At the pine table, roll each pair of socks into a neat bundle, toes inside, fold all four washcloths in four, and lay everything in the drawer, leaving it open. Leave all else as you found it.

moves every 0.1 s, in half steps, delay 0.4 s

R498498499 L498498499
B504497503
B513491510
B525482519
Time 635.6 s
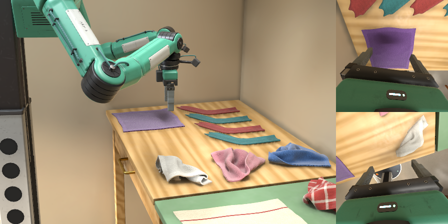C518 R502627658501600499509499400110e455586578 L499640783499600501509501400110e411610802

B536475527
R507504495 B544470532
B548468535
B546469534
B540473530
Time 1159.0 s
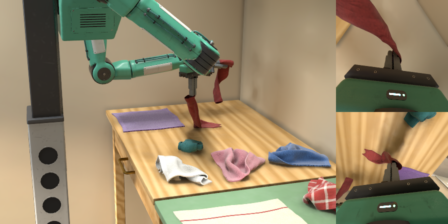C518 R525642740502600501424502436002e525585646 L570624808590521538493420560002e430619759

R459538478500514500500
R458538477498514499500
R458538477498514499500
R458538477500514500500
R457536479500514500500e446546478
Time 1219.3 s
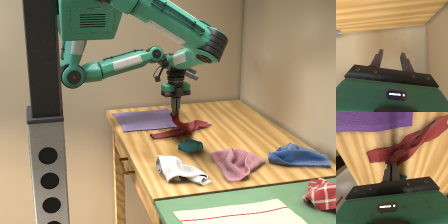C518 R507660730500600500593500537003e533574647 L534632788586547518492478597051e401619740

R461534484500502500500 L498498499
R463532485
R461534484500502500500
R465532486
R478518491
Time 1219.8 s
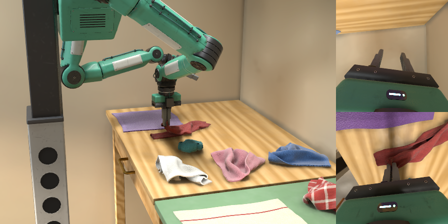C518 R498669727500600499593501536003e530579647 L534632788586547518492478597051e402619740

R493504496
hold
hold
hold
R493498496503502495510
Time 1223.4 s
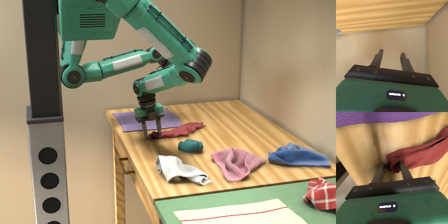C518 R486679722515599505594485530046e521589646 L534632788586547518492478597051e402619740

R504500500
R502500501501500498493
R504500502
R503500499500500500492
R503500499
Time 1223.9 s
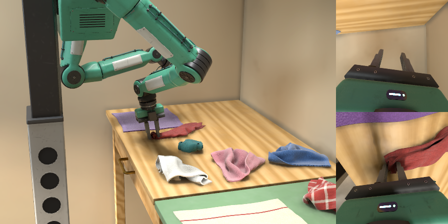C518 R487680722514599505594485531027e521589646 L534632788586547518492478597051e402619740

R501502498500500500495
R503502499
R503502499500500500497
R503502499
R503502499
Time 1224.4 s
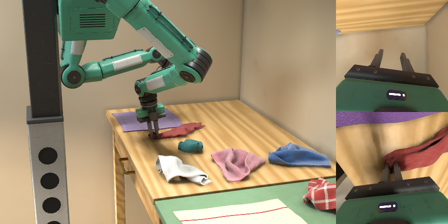C518 R488680723515599505594484530006e521589646 L534632788586547518492478597051e402619740

hold
hold
hold
R504478500
R506454501497498501500
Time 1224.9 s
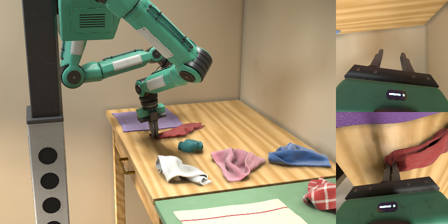C518 R488680723515599505594485531004e522589646 L534632788586547518492478597051e402619740

R510442503
R510442503499496502500
R514444503
R518446505498496499500e527466505
R521448507498496499500
R523448508498496499500
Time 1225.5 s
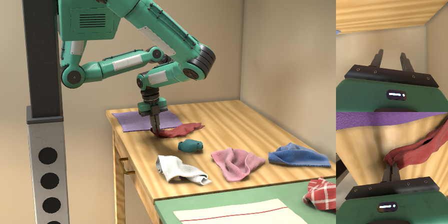C518 R490672724514599504594485532004e525586646 L534632788586547518492478597051e402619740

R528450508497496501500
R531450510500494500500
R533452511500494500500
R533456511
R521472507
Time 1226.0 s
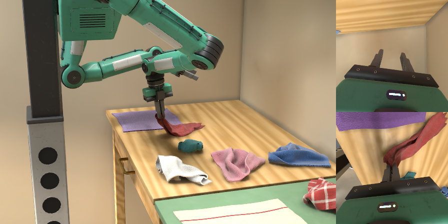C518 R496657726514599504592486536004e532576646 L534632788586547518492478597051e402619740

hold
hold
R496500498500498500500
hold
hold
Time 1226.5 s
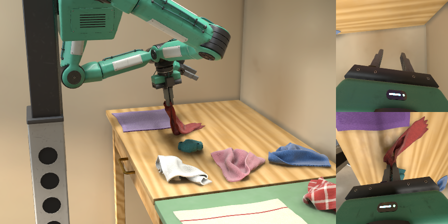C518 R503647729514599504591486538004e536570646 L534632788586547518492478597051e402619740

R516478508499498497500
R534460518497494496500 L497498496500502500503
R540452523497492496500e518458517 L496498498499502502500
R540454523499492497500 L496498498497502501500
R539454521497492496500 L495496497
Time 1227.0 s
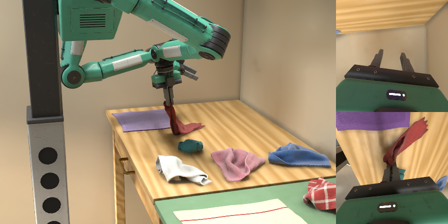C518 R503647729514599504591486539004e537569647 L534632788586547518492478597051e401619740

R539454516497492496500 L493498496500502500500
R537454515497492496500 L493498496499502502500
R537456515499492497500 L493496496
R535458514499492497500 L493496496497502501503
R538458513497492496500 L493498496497502501504
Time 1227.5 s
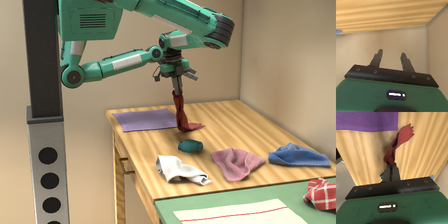C518 R514634735517599502587484546004e541559651 L533632787586548516493479598054e400619741

R536458513497492496500 L491498495500502500500
R536458510497492496500 L491498495500502500500
R535460507497490496500 L491496495499502502500
R537460506496486495500e508462511 L490496497499502502500
R537460506494486494500 L488498496
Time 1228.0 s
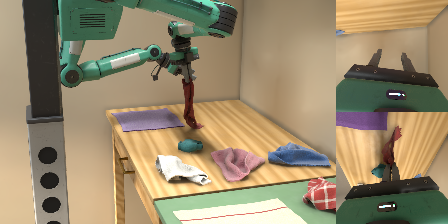C518 R525623740520598502583482553004e543551652 L532632787586549514495481598058e399618743

R539460507493486496500 L489498494497502501504
R538460505493486496500 L487496491497506501500
R539460503493484496500 L484494487496508503500
R538462502496484495500 L482492479495508502500
R536464501496486495500 L478490473495508502503e479492514
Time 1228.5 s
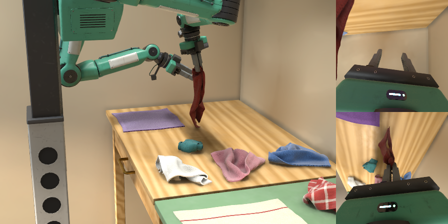C518 R535613743524597500576482562004e545542654 L529632786586550512497481598058e396618744

R532464499494486494500 L476488465496508503500e475492509
R527466501493484496500 L476486460496508503500
R522468501493484496500 L477488458495508502500
R520470497493486496500 L480488457495508502504
R517470498493486496500 L482488457496508503500
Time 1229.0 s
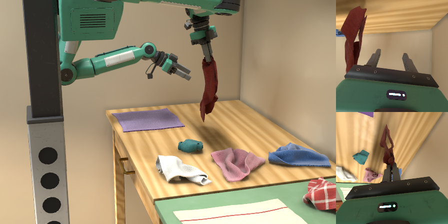C518 R546603744527596498566483573004e546534655 L525630782585552504504485599065e390616747

R514472496495486497500 L486490458496508503500
R511472497494486499500 L491492461495508502500
R511472497494486499500 L496494461495508502500
R511474497494486499500 L503496465496508503500
R509474496494486499500 L505498469496506503500
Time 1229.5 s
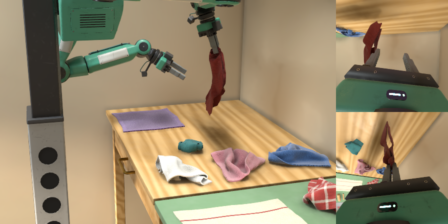C518 R551596744531595495556486581004e547529656 L520628772584554497511489599069e386614745

R510474494491488500500e500476504 L507498470496506503500e512504502
R507476495491488500500 L508496468496506503500e515504501
R506476497494486499500 L511498467e518506496
R507478495494486499500 L512498468497504501500e520508492
R506478492494486499500 L514498469496506503500e523508494
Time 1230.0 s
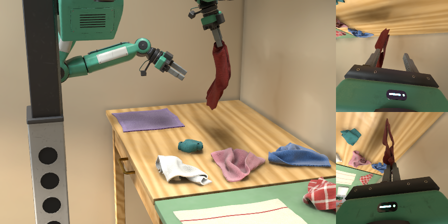C518 R555588744533594494544491589004e547523656 L520627762582555488518494598069e386614744

R504480493494486499500 L515498467496506503500e526508493
R502480492492486498500 L520498467496504503500e531508494
R500484491492488498500 L520498470496504503500
R498490495496492500500 L512498482
R499496497
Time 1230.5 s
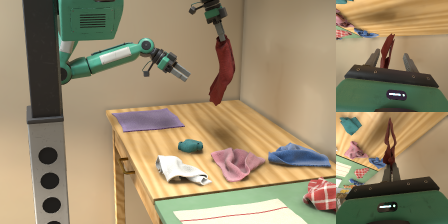C518 R557583743535593491532497595004e547518656 L524627754581557483523498597069e391616742

hold
hold
hold
L499498497
hold
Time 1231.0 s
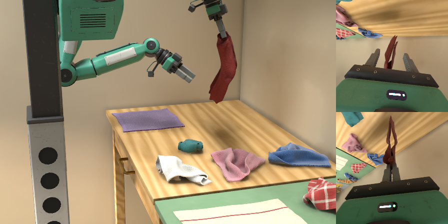C518 R558580743536593490526501597004e547516656 L527627750579557480525500597069e395617741

hold
hold
hold
hold
hold
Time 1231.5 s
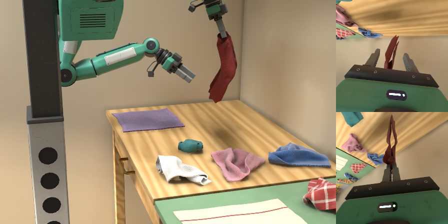C518 R558580743536593490526500597004e547516656 L527627750579557480525500597069e395617741

hold
hold
hold
hold
hold
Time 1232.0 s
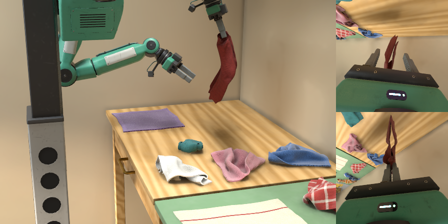C518 R558580743536593490526500597004e547516656 L527627750579557480525500597069e395617741

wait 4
L515502501
L534506504500502500495
L542508502
L540510501500500500495
L537512499
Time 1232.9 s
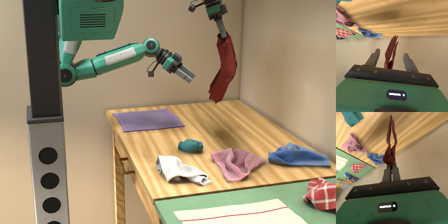C518 R558580743536593490526500597004e547516656 L527627750579557480525500597069e396617742

L533512497500500500497
L532514495
L532516495500500500496e536504505
L533518493e533504506
L532520492500500500497
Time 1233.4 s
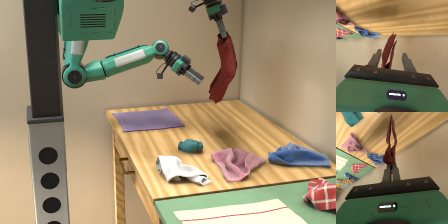C518 R558580743536593490526500597004e547516656 L539630751579557479526500597057e407619743

L529522488
L525522486
L516514491
hold
hold
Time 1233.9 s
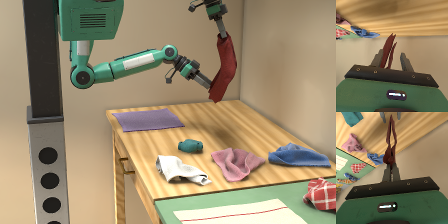C518 R558580743536593490526500597004e547516656 L548635749579558479526500597050e414620743

L496498498
hold
hold
L499498497500500500492
hold
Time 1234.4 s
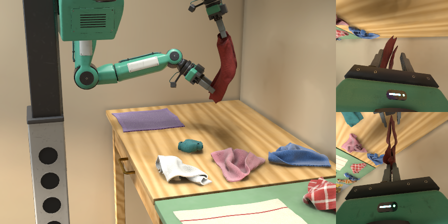C518 R558580743536593490526500597004e547516656 L551638748579558479526500597050e416620742

L499498497500500500493
hold
hold
hold
L498498499501500498492
hold
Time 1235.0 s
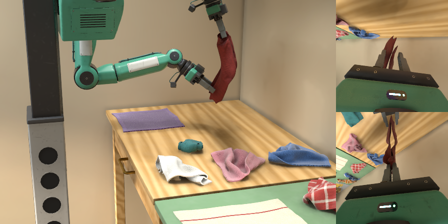C518 R558580743536593490526500597004e547516656 L551638748579558479526501597035e416620742

L496498498500500500493
hold
hold
hold
L499498497500500500492
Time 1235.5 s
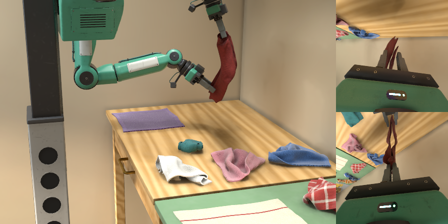C518 R558580743536593490526500597004e547516656 L551638748579557479526500597020e416620742

hold
L498498499
L498498499
L498498499502500501495
hold
L499498497500500500497
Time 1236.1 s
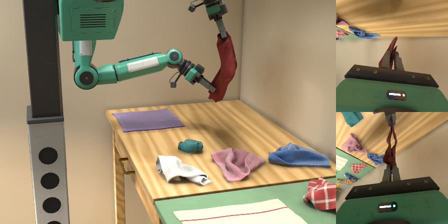C518 R558580743536593490526500597004e547516656 L551638748579557479526500597012e416620742

hold
hold
hold
hold
hold
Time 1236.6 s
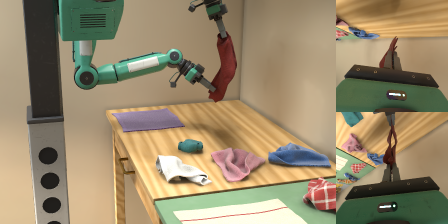C518 R558580743536593490526500597004e547516656 L551638748579558479526500597004e416620742

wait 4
L496496498
hold
L498498499
hold
L498498499
hold
L499498497502502496500
R496496498 L498498495511506488500
R496496500501498503500 L499498493517510480500
R495496502 L499498493520514479500
R495496502501498503500 L498498492520514479500
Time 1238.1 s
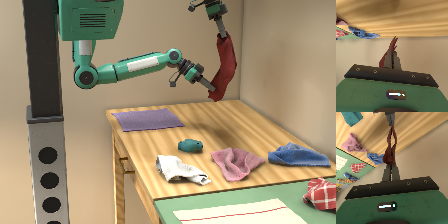C518 R558580743536593490526500597004e547516656 L551638748579558479526500597004e416620742

R495496502503498504500 L499498493520512479500
L500500491521512477500
R496498498501500503500 L500498491523512478500
R496498500500500504500 L498498492523510478500
R495496502500498504500 L498498492523510478500
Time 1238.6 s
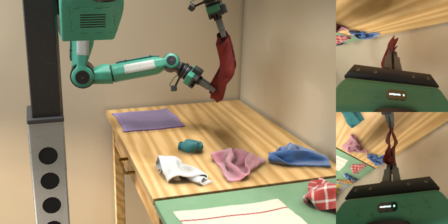C518 R557580743534593491524500597004e547516656 L551638747586547479534479592004e410620749

R496496500501498503500 L499498493523510478500
R494496499501498503500 L499498493522508480500
L500498491523508478500
R496496500501500503500 L500498491523508478500
R496496500503498504500 L500498491525506479500
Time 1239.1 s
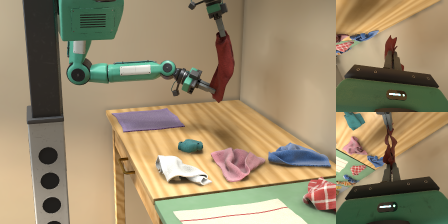C518 R556579744531595492524500597004e547517656 L551639745592534478536454581004e407618760

R496496500 L498500490525504479500
R496496500501498503500 L498500490525504479500
R496496500 L498498490525504479500
R496498500501500503500 L499498493521504482500
R496498498 L498498495513502489500
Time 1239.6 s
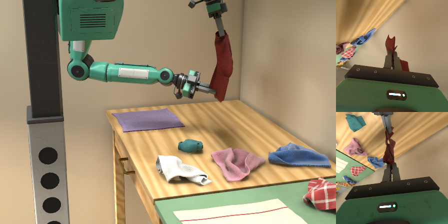C518 R556579745529595493523500597004e547517656 L552638744595522478531433568004e407616769

hold
hold
hold
hold
hold
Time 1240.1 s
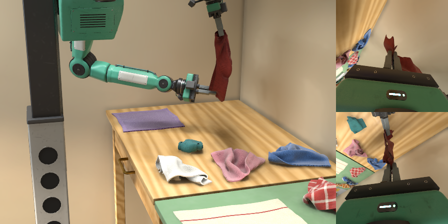C518 R555579745527596494522500597004e547518656 L552639742597510478520417552004e408615773

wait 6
R497498496500498500500 L501498498513500498500
R496500495499498502500 L501498498528502494500
R495500497 L499498497533504493500
R496500498502500501500 L498498499533504493500
R496500498502500501500 L498498499532502492500
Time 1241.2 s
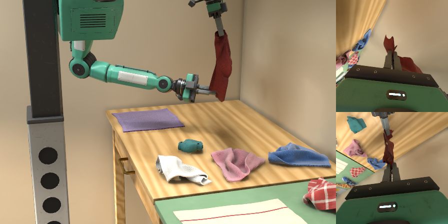C518 R555579745527596494522500597004e547518656 L552639742597510478520417552004e408615773

R495500497 L497498496532502492500
L497498496533504493500
R495498497 L499498497533504493500
R496500498501500503500 L499498497533504493500
R496500498 L499500497533504493500
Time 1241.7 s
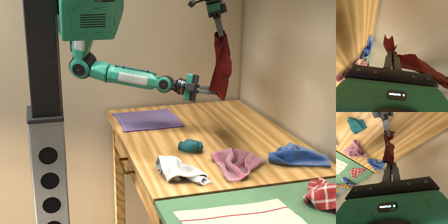C518 R554580745526596494522500598004e547518656 L552639742597510479516404525004e408616772

R496500498 L498498499532502492500
R495500497 L498498499532502492500
R495502497 L497498496533504493500
R495502497501500503500 L497498496533504493500
L499498497533504493500
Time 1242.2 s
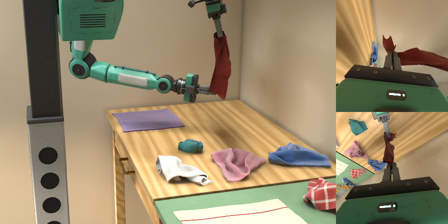C518 R554580745525597494522500598004e547519656 L552639742597511478510401497004e408615772

R497500496 L499500497532502492500
R497502496 L499500497532502492500
R497502496 L496498498533504493500
R496502498 L498496499533504493500
R496504498501498503500 L499498497533504493500
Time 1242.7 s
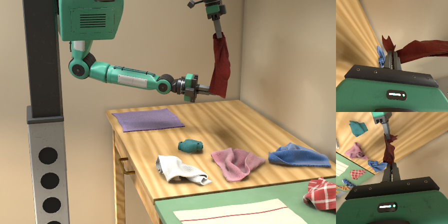C518 R553581745523597495522500598004e547520656 L552639742597510478503405468004e408616772

L499500497532502492500
R497502496 L499500497532502492500
R497502496 L497498496533504493500
R497502496 L499498497532504495500
R497502496 L498498499531502494500
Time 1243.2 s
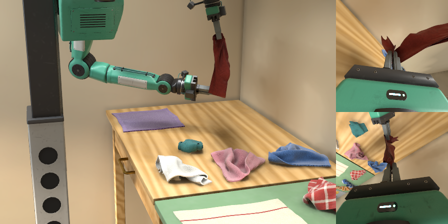C518 R553583745522597495521500598004e547521655 L552639742597510478494421438004e408616771

R497504496 L498498499532502492500
R499502497501500503500 L497498496534504491500
R499502497 L499498497533504493500
R497502496 L499498497533504493500
R496502498 L499498497533504493500
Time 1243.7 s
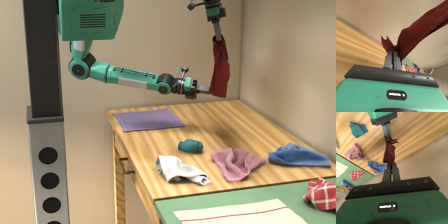C518 R553584745522597495521500598004e547522655 L552639742597511479488443419004e408616771

R496502498 L499498497532502492500
R497502496 L498498499529502493500
L497498496518502496500
L497498496
L499498497503500499500
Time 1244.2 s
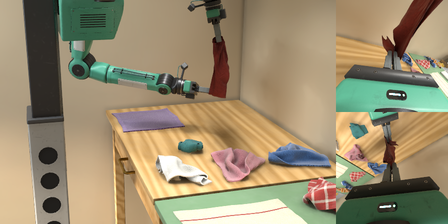C518 R553585745521598495521500598004e547523655 L552639742597511478482471406004e408616770

hold
hold
hold
hold
R497496496
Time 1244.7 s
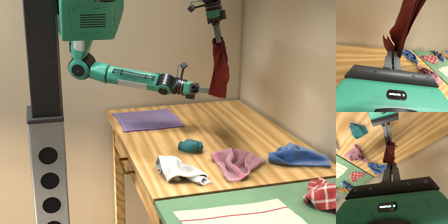C518 R553586745521598495521500598004e547523655 L552639742597510478480483403004e408616770

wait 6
R499500497501500503500 L497500496515502497500
R499500497503502504500 L496500495531504494500
R499502497503502504500 L496500495535504494500
R497502496501500503500 L497498496533504493500
L499498497534504491500
R496500498501500503500 L498500499534504491500
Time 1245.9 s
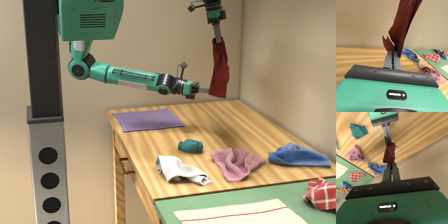C518 R553586745520598496522500598004e547523655 L552639742597510478479490403004e408616770

L498500499534504491500
R499500497501500503500 L499498497536504492500
R499502497 L499498497535502494500
R498504499 L499498497533502493500
R496502498502498501500 L497498496534504491500
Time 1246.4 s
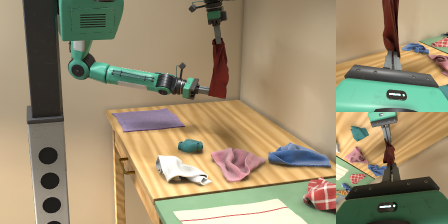C518 R552587745517598496523500597004e547525654 L552639742597510478476525406004e408616770

R496502498501498503500 L497500496534504491500
R498502499 L499500497534504491500
R498504499 L498498499534504491500
R498504499 L498498499533504493500
R498504499501500503500e499500502 L498498499533502493500
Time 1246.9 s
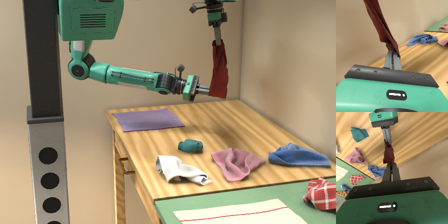C518 R553588745516599497522500598004e547526654 L552639742597511478476552418004e408616770

L499498497534502491500
R497502496 L497500496536504492500
R497502496 L497500496536504492500
R498502499502500501500 L498498499534504491500
R498502499 L498500499533504493500
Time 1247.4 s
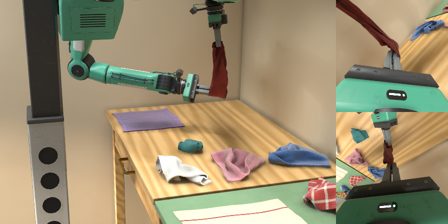C518 R553590746514599497522500598004e547526655 L552639742597510478478579442004e407616768

R499502497501500503500 L497500496533504493500e502504492
R499500497 L497498496534504491500
R498498499 L497498496534502491500
R498498499 L499498497536502492500
R498500499 L499500497535504494500
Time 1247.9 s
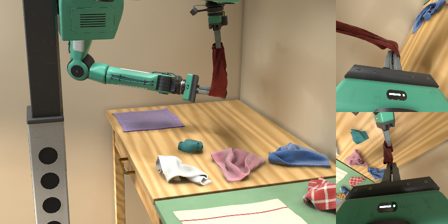C518 R553592746512599497522500598004e547528655 L552639742597511478483594471004e407617767

R498500499501500503500 L499500497533504493500
R498500499 L498500499534504491500
R499500497 L497500496536504492500
R497500496502500501500 L497500496536504492500
R498502499 L498500499534504491500
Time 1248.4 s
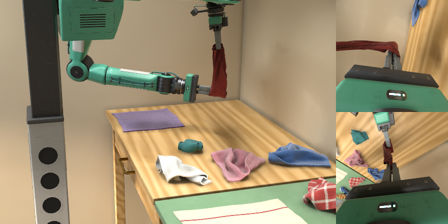C518 R553593746512599497522500597004e547528655 L552638742597511478489599499004e407617766

R498502499 L498500499532504492500
L499500497521502495500
hold
R496496498499500502500
hold
